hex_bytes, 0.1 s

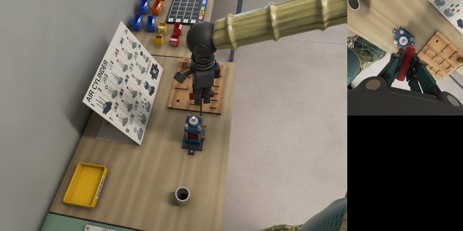R 46 673 530, 0 100 0, -11 0 99, 16. Base. Camera 921, -5 83 56, 100 7 0

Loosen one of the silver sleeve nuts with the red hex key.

8017FE810800800800FFF800800800
